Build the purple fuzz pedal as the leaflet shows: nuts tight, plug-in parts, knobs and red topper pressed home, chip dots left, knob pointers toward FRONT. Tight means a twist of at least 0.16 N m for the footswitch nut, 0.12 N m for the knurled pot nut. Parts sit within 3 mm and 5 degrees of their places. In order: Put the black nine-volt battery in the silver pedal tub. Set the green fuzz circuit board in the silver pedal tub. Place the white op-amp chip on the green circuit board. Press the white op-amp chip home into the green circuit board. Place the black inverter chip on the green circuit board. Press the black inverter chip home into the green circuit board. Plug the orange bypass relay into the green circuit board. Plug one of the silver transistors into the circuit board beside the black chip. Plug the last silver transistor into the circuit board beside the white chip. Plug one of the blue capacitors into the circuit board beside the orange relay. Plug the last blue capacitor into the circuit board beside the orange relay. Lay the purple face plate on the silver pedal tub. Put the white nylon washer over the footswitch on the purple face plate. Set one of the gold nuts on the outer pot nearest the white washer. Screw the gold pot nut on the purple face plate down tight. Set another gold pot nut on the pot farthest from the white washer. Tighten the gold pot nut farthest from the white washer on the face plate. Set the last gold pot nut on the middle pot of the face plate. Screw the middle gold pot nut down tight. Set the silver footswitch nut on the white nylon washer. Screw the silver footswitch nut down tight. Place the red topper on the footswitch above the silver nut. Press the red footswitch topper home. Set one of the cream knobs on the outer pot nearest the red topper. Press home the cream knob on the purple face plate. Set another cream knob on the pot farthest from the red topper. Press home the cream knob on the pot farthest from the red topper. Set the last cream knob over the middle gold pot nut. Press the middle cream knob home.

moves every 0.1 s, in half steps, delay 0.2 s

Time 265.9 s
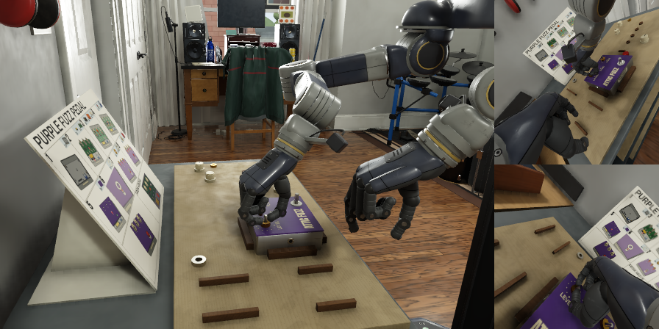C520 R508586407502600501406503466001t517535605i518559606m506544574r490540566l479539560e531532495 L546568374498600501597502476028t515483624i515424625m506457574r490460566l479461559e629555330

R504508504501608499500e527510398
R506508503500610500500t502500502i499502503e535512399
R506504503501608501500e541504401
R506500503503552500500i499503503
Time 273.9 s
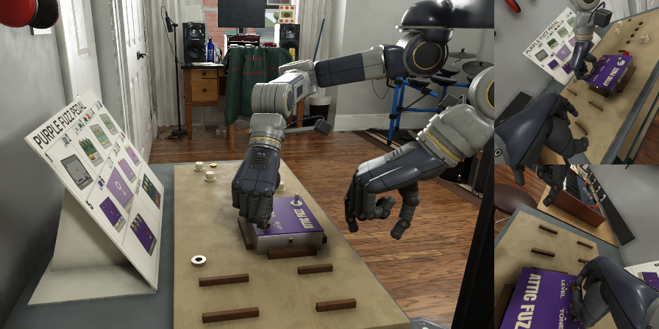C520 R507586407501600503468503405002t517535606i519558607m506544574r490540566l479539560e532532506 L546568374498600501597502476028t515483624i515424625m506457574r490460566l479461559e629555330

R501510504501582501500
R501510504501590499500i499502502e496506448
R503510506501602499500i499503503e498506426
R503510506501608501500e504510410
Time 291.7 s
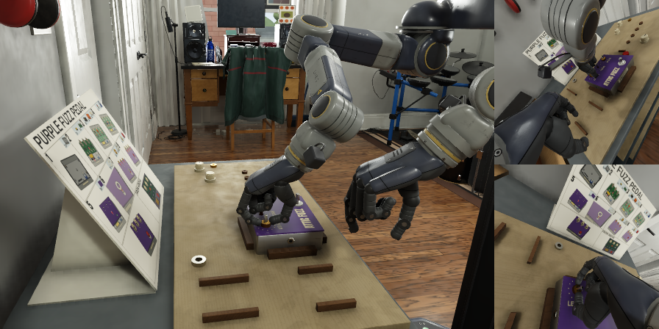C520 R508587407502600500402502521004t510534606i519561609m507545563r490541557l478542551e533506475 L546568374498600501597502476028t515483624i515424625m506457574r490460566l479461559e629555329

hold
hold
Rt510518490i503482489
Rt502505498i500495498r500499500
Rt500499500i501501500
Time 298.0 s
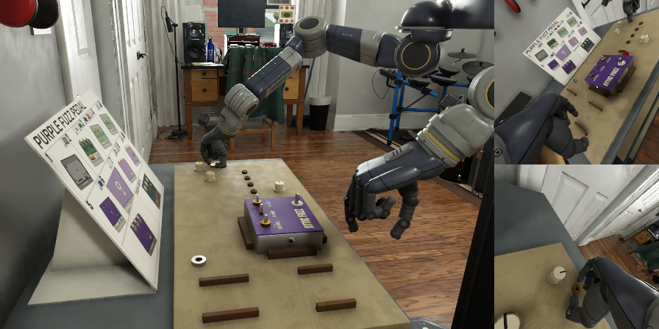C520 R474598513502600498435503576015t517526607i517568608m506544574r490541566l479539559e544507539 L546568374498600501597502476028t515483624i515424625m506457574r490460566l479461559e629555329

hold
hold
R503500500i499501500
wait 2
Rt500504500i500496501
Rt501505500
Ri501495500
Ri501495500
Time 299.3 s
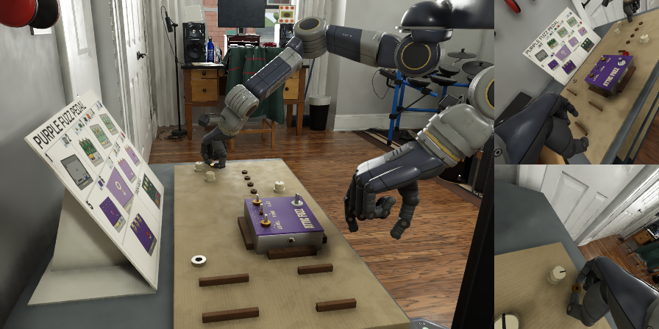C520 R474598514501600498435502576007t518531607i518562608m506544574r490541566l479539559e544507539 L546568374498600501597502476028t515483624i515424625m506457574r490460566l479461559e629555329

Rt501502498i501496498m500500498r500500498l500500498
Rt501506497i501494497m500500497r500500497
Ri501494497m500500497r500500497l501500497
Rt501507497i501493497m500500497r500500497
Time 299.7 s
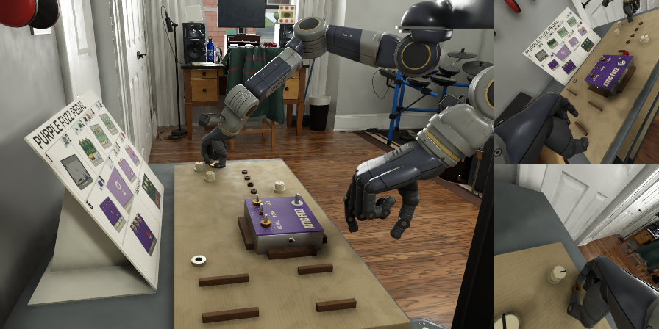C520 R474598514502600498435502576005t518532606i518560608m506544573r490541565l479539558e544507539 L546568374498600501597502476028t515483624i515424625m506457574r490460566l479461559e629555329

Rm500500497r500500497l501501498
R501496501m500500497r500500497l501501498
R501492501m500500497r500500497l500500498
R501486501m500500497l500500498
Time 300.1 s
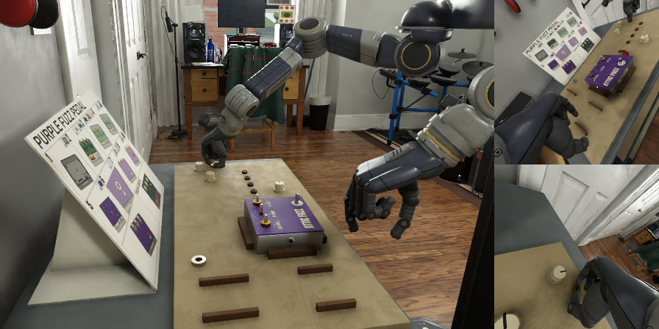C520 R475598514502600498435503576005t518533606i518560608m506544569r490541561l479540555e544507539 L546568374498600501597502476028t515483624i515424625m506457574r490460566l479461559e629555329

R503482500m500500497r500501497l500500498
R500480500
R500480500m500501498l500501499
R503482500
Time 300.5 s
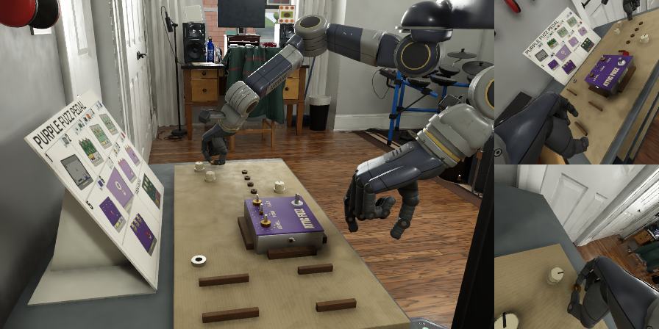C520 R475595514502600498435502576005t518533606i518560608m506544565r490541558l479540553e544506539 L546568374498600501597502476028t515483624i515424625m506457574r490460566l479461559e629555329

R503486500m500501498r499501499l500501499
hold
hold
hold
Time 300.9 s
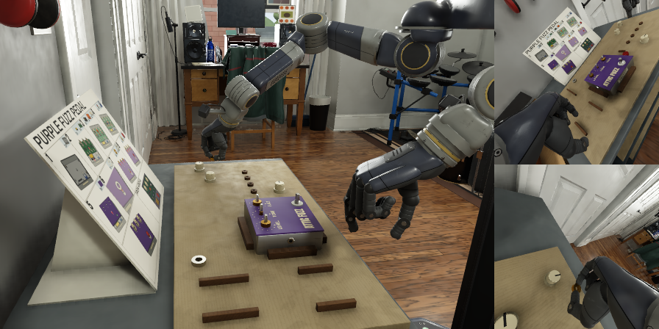C520 R475592514502600498435503576005t518533606i518560608m506545563r490542557l478541552e545504540 L546568374498600501597502476028t515483624i515424625m506457574r490460566l479461559e629555329

R503474492500496500500e503478497
R509448477500488500500
R519440448500468500500e514472509
R529448418500448500500e518504524
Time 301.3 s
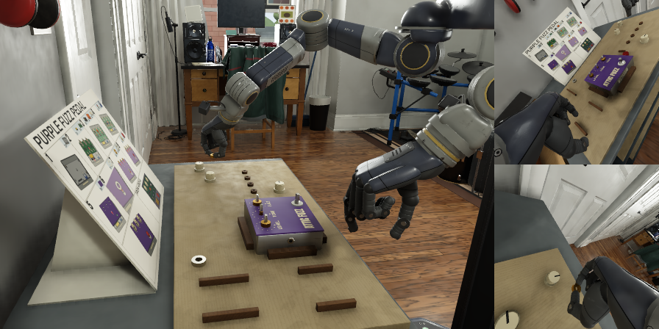C520 R475588512502600498433502574005t518533606i518560608m506545562r490542556l478541551e545502540 L546568374498600501597502476028t515483624i515424625m506457574r490460566l479461559e629555329

R532464401500438500500e511520520
R534482394500434500500e500510503
R535494390500432500500e493502493
R535498390499432501500e490504490
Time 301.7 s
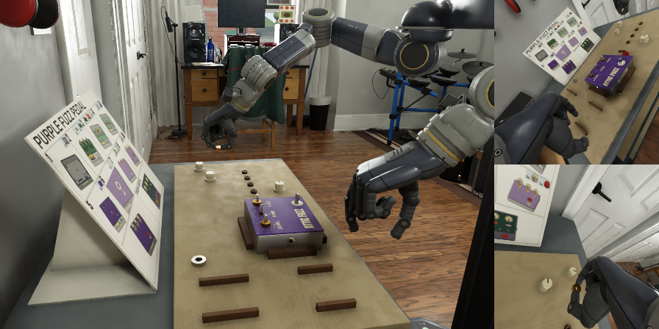C520 R481579494502600499410502543005t518533606i518560608m506545562r490542556l478541551e548500543 L546568374498600501597502476028t515483624i515424625m506457574r490460566l479461559e629555329

R537500389497432500500e485504481
R535498390499430499500e482504479
R537498392500430500500e478506471
R537500392500432500500e474510464
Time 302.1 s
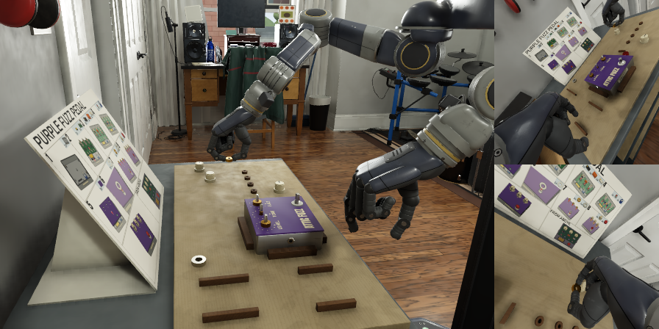C520 R489578470502600500400502491005t518533606i518560608m506545562r490542556l478541551e546500541 L546568374498600501597502476028t515483624i515424625m506457574r490460566l479461559e629555329

R537500392500432500500e472510460
R535500390497432500500e471516456
R537500392497432500500e470520449
R534498394500432500500
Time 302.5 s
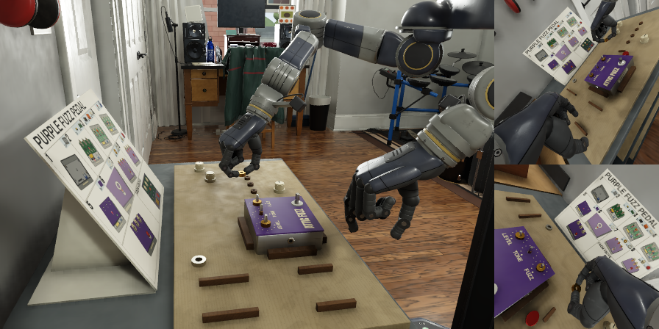C520 R497579445502600502418503442005t518533606i518560608m506545562r490542556l478541551e541502533 L546568374498600501597502476028t515483624i515424625m506457574r490460566l479461559e629555329

R531498406500440500500
R526502424499450501500
R519508451499466501500
R512514475500482500500e492520477
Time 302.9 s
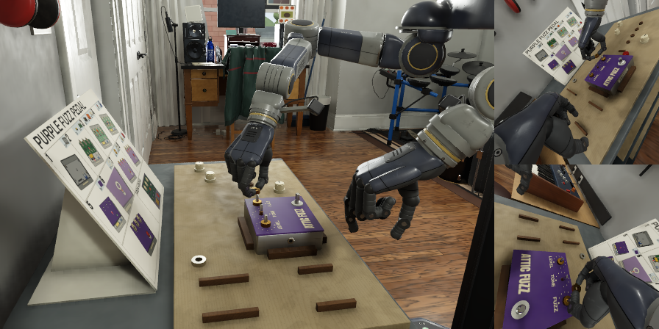C520 R504579423502600503454503411005t518533606i518560608m506545562r490542556l478541551e534508521 L546568374498600501597502476028t515483624i515424625m506457574r490460566l479461559e629555329

R504510490500492500500e496508487
hold
R503500503499500501500
hold
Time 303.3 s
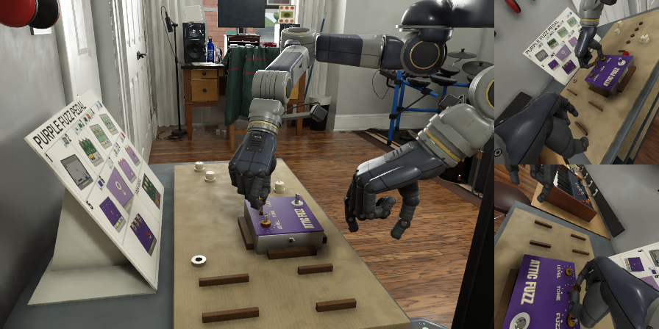C520 R505581417501600503466503406005t518533606i518560608m506545562r490542556l478541551e532512515 L546568374498600501597502476028t515483624i515424625m506457574r490460566l479461559e630555330

hold
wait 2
R501504504
R501510507500502500500
R503516506
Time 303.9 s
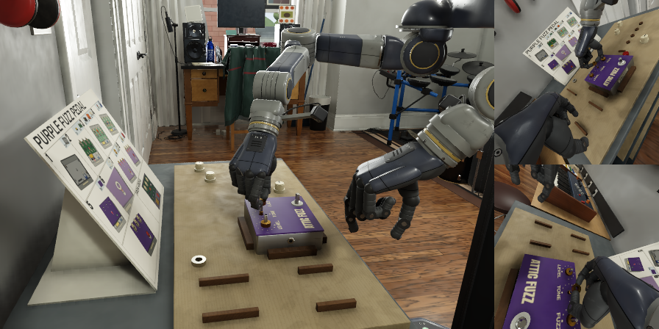C520 R506581418501600502466502406005t518533606i518560608m506545562r490542556l478541551e532512515 L546568374498600501597502476028t515483624i515424625m506457574r490460566l479461559e630555330

R503520503
R501518501
R501512501
R501508501
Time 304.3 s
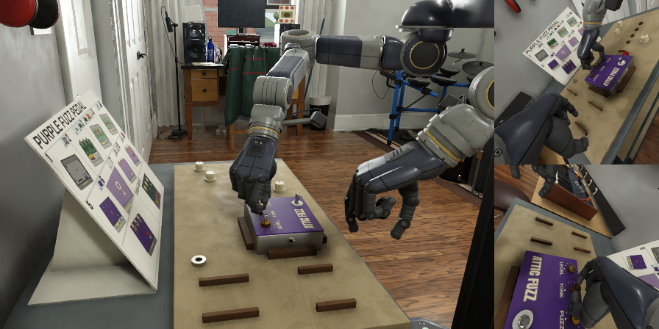C520 R506584418501600502465502406005t518533606i518560608m506545562r490542556l478541551e532514516 L546568374498600501597502476028t515483624i515424625m506457574r490460566l479461559e630555330

R501506501
hold
hold
R501502501500526500500
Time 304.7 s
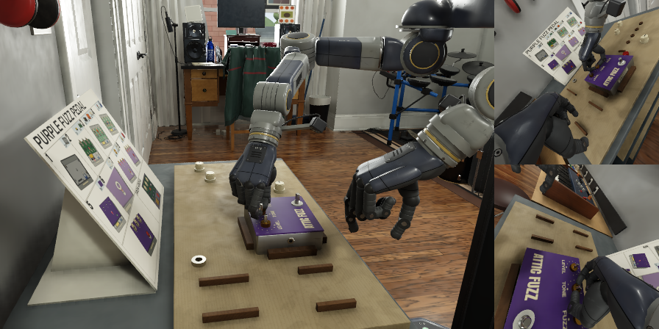C520 R506587418501600502465502406005t518533606i518560608m506545562r490542556l478541551e532516515 L546568374498600501597502476028t515483624i515424625m506457574r490460566l479461559e630555330

R503502503501554499500e496472484
R503502503501564499500
R503502503500572500500
R503502503501578501500t500506498i501492496r500501499l500501500
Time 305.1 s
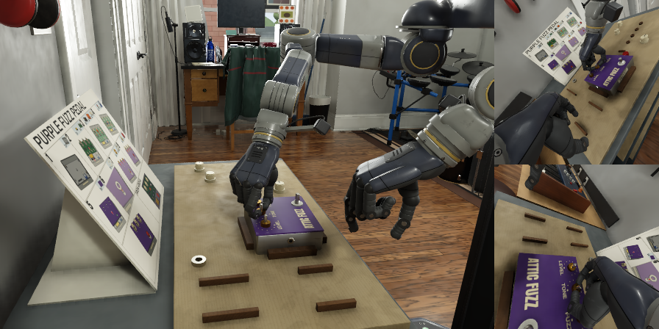C520 R506587419501600502447503415005t518533606i518560608m506545562r490542556l478541551e532512514 L546568374498600501597502476028t515483624i515424625m506457574r490460566l479461559e629555329

R503502503501586501500e489506440
R503500503500594500500
R503500503499598501500e494514416
R503502503501600501500
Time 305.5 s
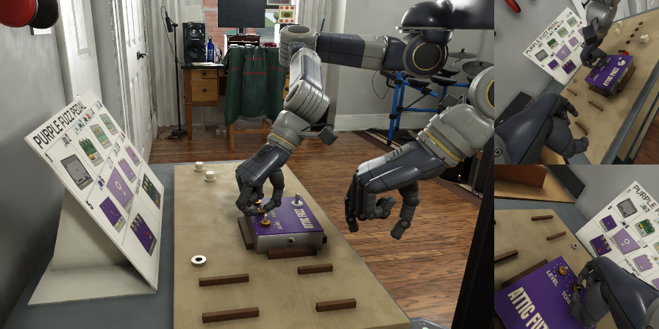C520 R506587419503600502409503458005t517533606i518560608m506545562r490543556l478542551e530512505 L546568374498600501597502476028t515483624i515424625m506457574r490460566l479461559e629555329

R504500504501600501500e504520410
R504500504500600500500
R504500501500600500500e515524415
R504500501500600500500
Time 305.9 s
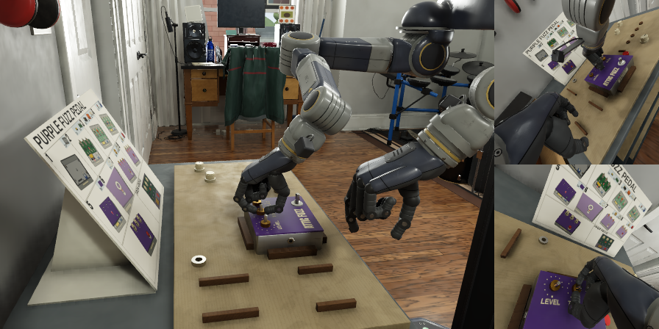C520 R506587419502600499405502530005t517533606i518560608m506545562r490543556l478542551e530515487 L546568374498600501597502476028t515483624i515424625m506457574r490460566l479461559e629556329

R504500501500576500500
R506500503501536499500
hold
R503500503
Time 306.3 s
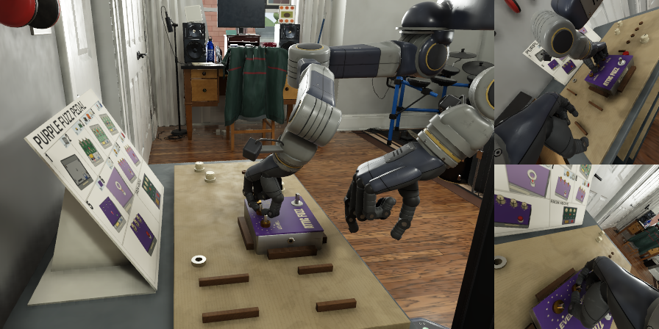C520 R507587419501600498446502584005t517533606i518560608m506545562r490543556l478542551e534521472 L546568374498600501597502476028t515483624i515424625m506457574r490460566l479461559e629556329

hold
Rt501503499i501496498
Rt499500500i500499500
Rt500498500i500502500
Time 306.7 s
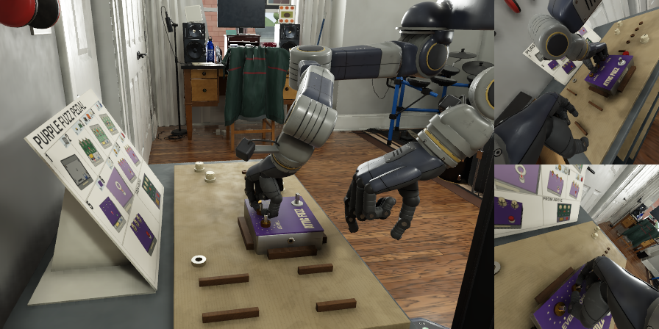C520 R507587419501600498450502586005t517533606i518560608m506545562r490543556l478542551e534521471 L546568374498600501597502476028t515483624i515424625m506457574r490460566l479461559e629556329

Rt500497500
Rt500498500i500502500
hold
R501498501499494501500t500501500m500499503r500498502l500499502
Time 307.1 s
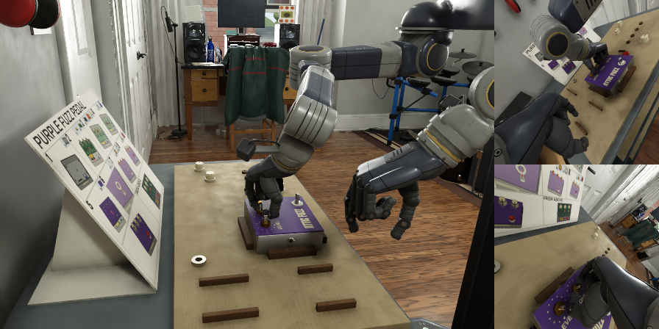C520 R507587419502600498449502586009t517530606i518562608m506545562r490543556l478542551e534521471 L546568374498600501597502476028t515483624i515424625m506457574r490460566l479461559e629556329

R501494501499482501500m500498507r500499504l500499503
R500488503500458500500m500498508r500497505l501498505e490480530
R497484503500426500500m500500506r500499506l501499503e484466555
R497486503500404500500m500501504l500500503e482464573
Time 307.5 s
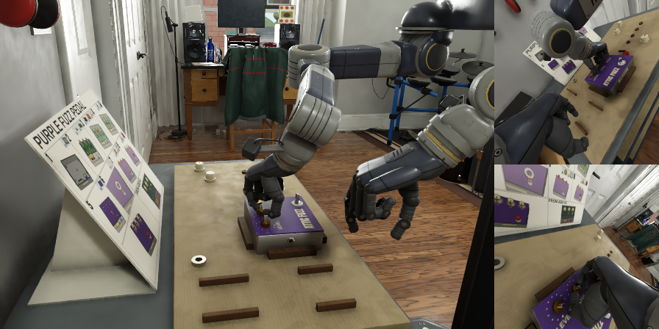C520 R507586419501600498440502580008t517530606i518563608m506543567r490541559l478541554e533521472 L546568374498600501597502476028t515483624i515424625m506457574r490460566l479461559e629556329

R500492503500398500500m500501503r500501503l500500502e486474583
R500498503500398500500r500500502e492480589
R500500503500398500500r500500502l501500501
R500498500499398499500m500500501l501500501e505488593
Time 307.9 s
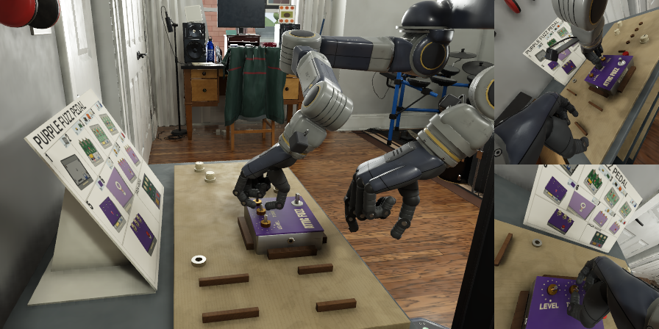C520 R506584419502600500402502522008t517531606i518563608m506544573r490541564l478540557e530514487 L546568374498600501597502475028t515483624i515424625m506457574r490460566l479461559e629555329

R500498500499398499500e509488584 Le499500499
R500498500500406500500l500499501e510488568
R500496500497420500500e509484544
R499500501499430499500
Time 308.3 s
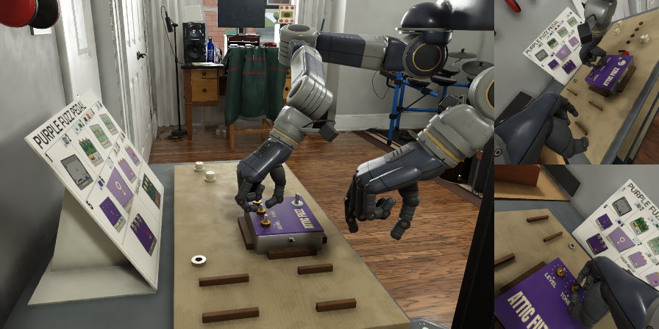C520 R506584419502600503415503447008t517531606i518563608m506544574r490540566l479540559e530511506 L546568374498600501597502476028t515483624i515424625m506457574r490460566l479461559e629556329

R497498500499434499500
R499498499497436500500
R500498500499436501500
R501498501500444500500
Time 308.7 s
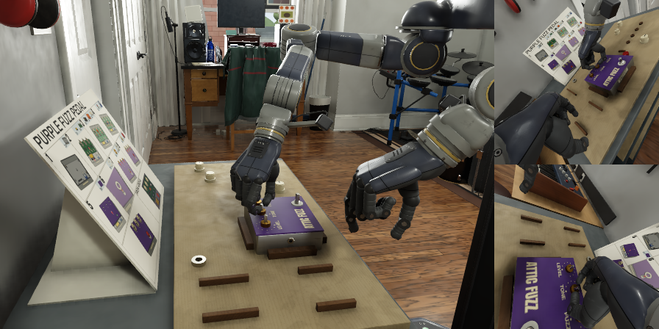C520 R506584418501600503454503411008t517531606i518563608m506544574r490540566l478539559e532510514 L546568374498600501597502476028t515483624i515424625m506457574r490460566l479461559e629555329

R501498501500470500500
R503500500
R503500500500498500500
hold
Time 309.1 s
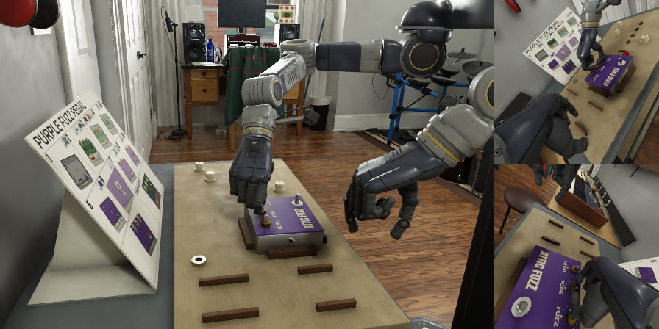C520 R506584418501600503483503401008t517531606i518563608m506544574r490540566l478539559e532519516 L546568374498600501597502476028t515483624i515424625m506457574r490460566l479461559e629555329

hold
R501500501t500502500i500499499
R501502501t501506498i501494497m500500499r500500499l501500499
Rt500503500i500497500m500500501r500500501l501500500
Rt501505498i501495498m500500499r500500499
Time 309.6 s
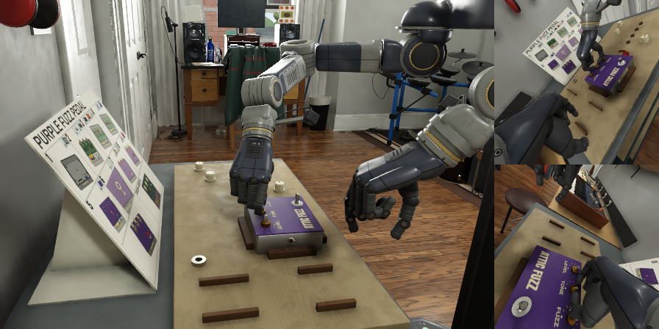C520 R506584418501600503484503401007t517531606i518563608m506544574r490540566l478539559e532520515 L546568374498600501597502476028t515483624i515424625m506457574r490460566l479461559e629555329

Rt501512494i502489494m500500497r500500497l500500498
Rt500499500i500498500m500500501r500500501l500500501
Rt500503498i500495498m500500499r500500499l500500499
R501500501501506501500t499496502i499504503m500500502r500500502l500500502
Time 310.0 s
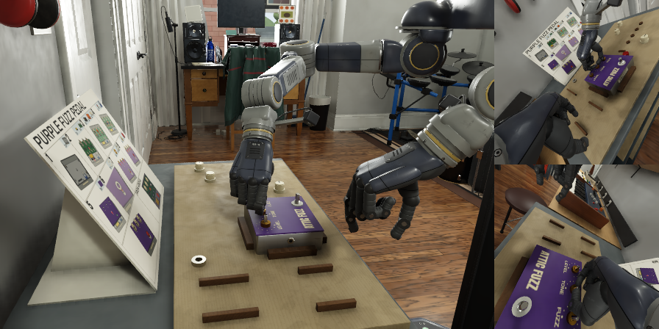C520 R506585418501600503484503401000t518538604i519556605m506544572r490540565l479539558e532520515 L546568374498600501597502476028t515483624i515424625m506457574r490460566l479461559e629555329

R501504504501528501500i499505503l500500501
R501508504500552500500t499496503i499506503e500478503
R503510503499562501500t500499501i500502501e497478494
R503512503500566500500e495482483
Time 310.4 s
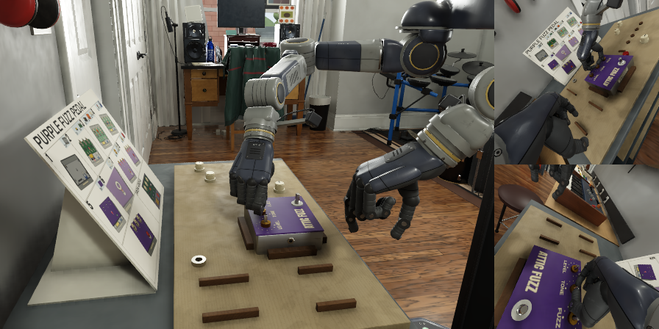C520 R506585418500600503475503403001t518535606i518558607m506543574r490540566l479539559e532518516 L546568374498600501597502476028t515483624i515424625m506457574r490460566l479461559e629555329

R503512503501568499500i499503502e493486476
R503510503500570500500t501500501e492496469
R501510504500580500500e489508449
R501510504501596499500i499504503e488516431
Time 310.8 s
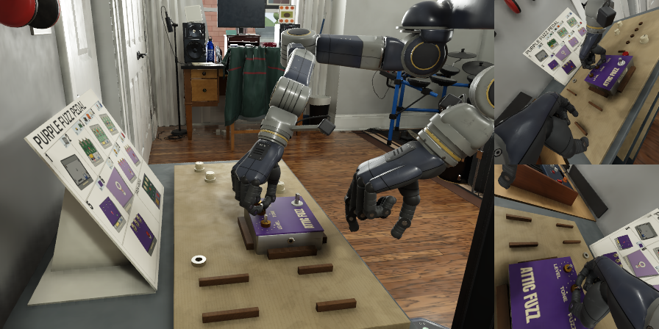C520 R506585419502600502432503426001t517535606i519558606m506543574r490540566l479539560e532513513 L546568374498600501597502475028t515483624i515424625m506457574r490460566l479461559e629555329

R501510504503606500500t502500502e491518411
R503510503503608500500i499505504e496522401
R503510503500608500500i498505504e503526400
R503510503500610500500e510528404
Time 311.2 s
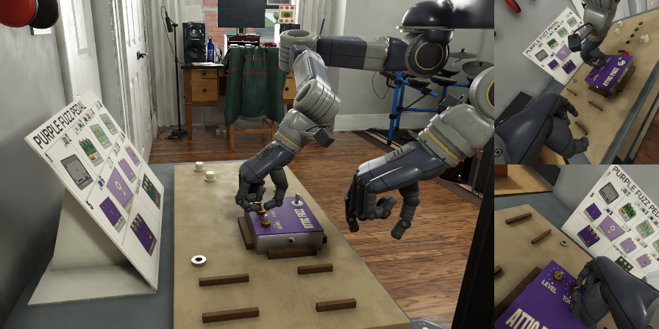C520 R506585419502600500401502486001t517535606i519558606m506543574r490540566l479539560e530514499 L546568374498600501597502476028t515483624i515424625m506457574r490460566l479461559e629555329

R503508503501610499500e517532405
R503506503503608497500t502499502i498505504e522530411
R504502504503552497500i498505504
R503496506501464499500
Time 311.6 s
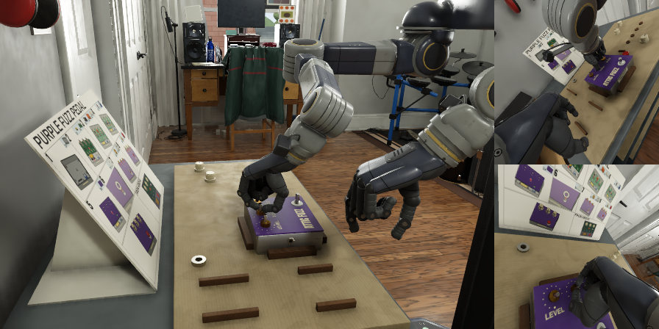C520 R506585418501600497422502563001t517535606i518558607m506543574r490540566l479539560e531519479 L546568374498600501597502476028t515483624i515424625m506457574r490460566l479461559e629555329

R501494507501410499500i499505503e482474573
R501498507501394499500t499500499
R501498504501392499500i501498498
R501498501501392499500i501496497
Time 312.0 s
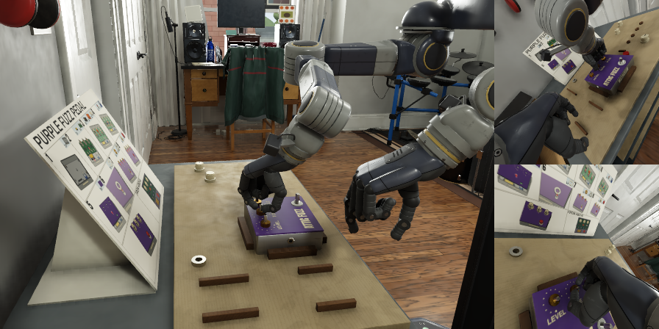C520 R506584419501600499417502555004t519534608i517563611m506543574r490540566l479539560e531518481 L546568374498600501597502476028t515483624i515424625m506457574r490460566l479461559e629555329

R500498500499392499500
R500500500499394499500e507490593
R500498500500402500500
R500498500500416500500
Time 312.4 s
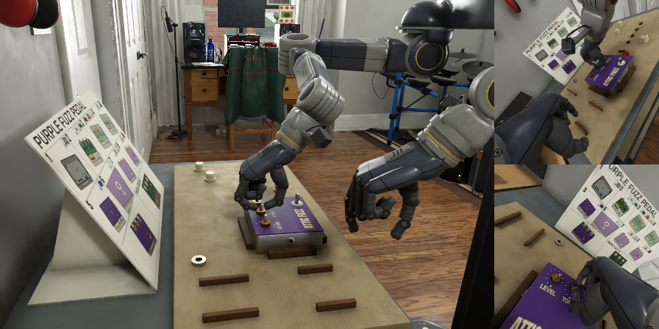C520 R506584419502600501403503477003t518534607i518560608m506543574r490540566l479539560e530516502 L546568374498600501597502476028t515483624i515424625m506457574r490460566l479461559e629555329

R500498500499424499500e508502537
R499500501499428499500
R499502501497432500500
R500504500497434500500
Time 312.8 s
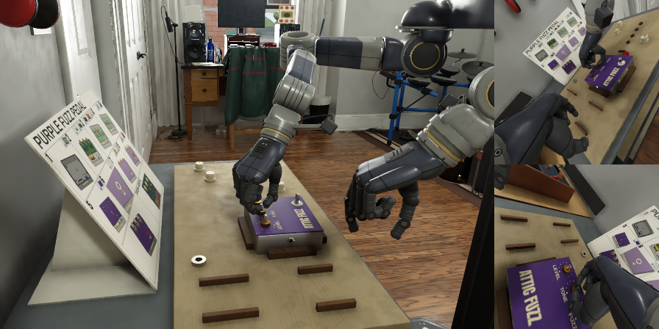C520 R506584419501600503439504421002t518534607i518560608m506543574r490540566l479539560e532515514 L546568374498600501597502476028t515483624i515424625m506457574r490460566l479461559e629555329

R500504500
R501508501500516500500
R503510503501554501500
R503512506503566500500t500501499i500498499r500500499
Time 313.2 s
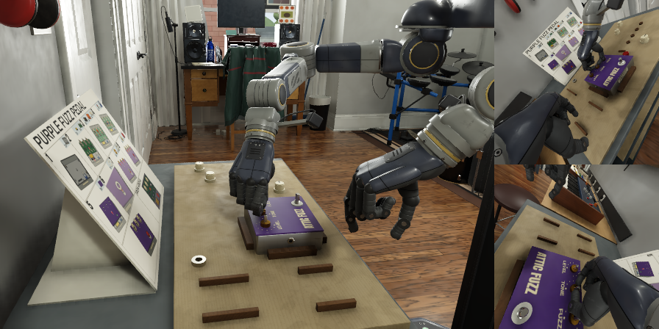C520 R506585418500600502476502403002t518534607i518559608m506543574r490540566l479539560e533521516 L546568374498600501597502476028t515483624i515424625m506457574r490460566l479461559e630555330

R503512506501570499500t501504498i501495498m500500497r500500497l500500498
R503510506500572500500t502508496i502491497l501500497
R503508506501580501500m500500497r500500497
R504506504501594501500i500495499m500500497r500500497l501501497e488512436
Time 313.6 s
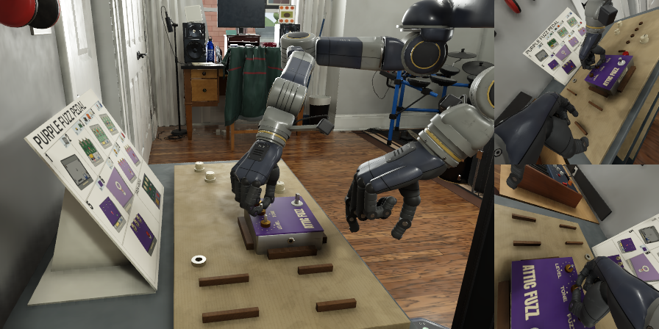C520 R506586418502600502436503423000t517536605i519558605m506543573r490540565l478539559e532515514 L546568374498600501597502476028t515483624i515424625m506457574r490460566l479461559e630555330

R504506504501604501500t501504499i499497500m500500497r500500497
R504506504501608501500t501502500i499498501m500500497r500500497l500500498e494520405
R504506504501610501500t501501500i500500501m500500497r500500497l500500498e501520398
R504508504501610501500t501500501m500500497r500501498l500500498
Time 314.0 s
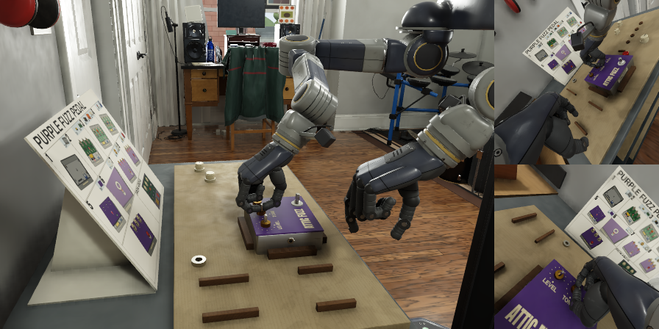C520 R506586419503600500402503480000t517537604i519555605m506544569r490540561l479540555e530518502 L546568374498600501597502476028t515483624i515424625m506457574r490460566l479461559e629556329

R506506503500608500500t501499501i499501502m500501498l500501499e514524405
R506504503500608500500i499502502m500500501r500501501l500501501
R506500503503576500500m500500502l500500502
R503494503503492500500t501499501m500500503r500500503
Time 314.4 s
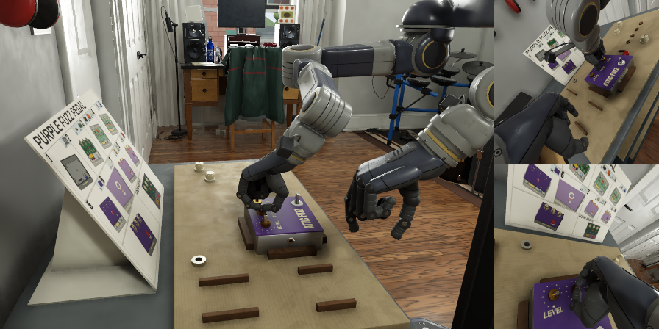C520 R506586419502600498418503557000t516537604i519555605m507544565r490541558l479540553e531522481 L546568374498600501597502476028t515483624i515424625m506457574r490460566l479461559e629555330

R501490504501424501500m500500503l501499502
R500490506499398501500t500499501i499503502m500500503r500500503l500499502
R500494503499392501500e488480593
R499498501500392500500m500500502r500500502l500500502
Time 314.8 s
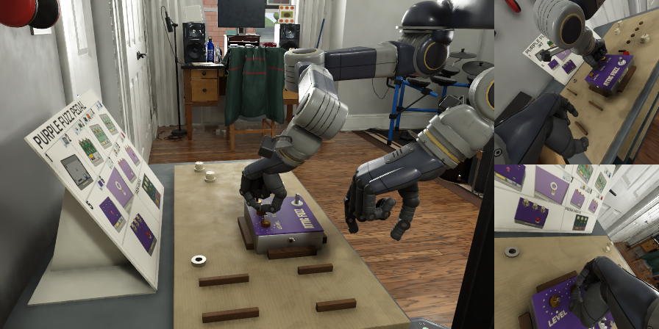C520 R507585419502600499420502560000t517536605i519557607m507544568r490541561l479540555e531523480 L546568374498600501597502476028t515483624i515424625m506457574r490460566l479461559e629555329

R500500500500394500500m500500502r500500502e500480595
R500498500500394500500m500500502l500500502
R500496500500398500500m500500502r500500502e512492581
R499496501497410500500m500500502
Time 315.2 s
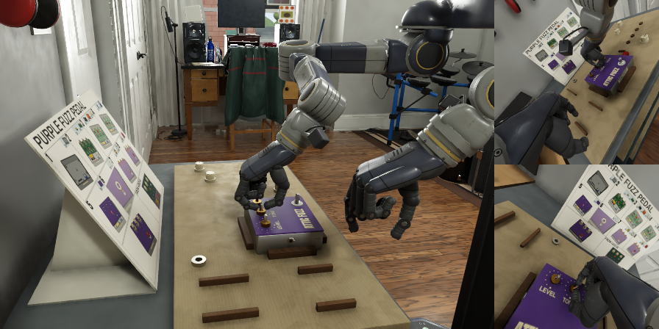C520 R506585419503600501401503483002t517535606i518559608m507544571r490541564l478539558e530519501 L546568374498600501597502476028t515483624i515424625m506457574r490460566l479461559e629556329

R499500501499422499500r500499501l501500501e509496541
R499502499500428500500
R499500499499430501500
R500502500497430500500
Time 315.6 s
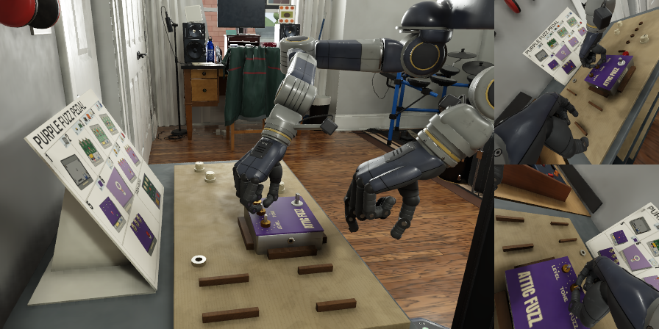C520 R506585419502600503435503424002t517535606i518559608m507543573r491541566l478539559e532517515 L546568374498600501597502476028t515483624i515424625m506457574r490460566l479461559e629556329

R500504500497452500500
R501508501500506500500e499496496
R503510503503550500500e497476497
R503512506503568500500
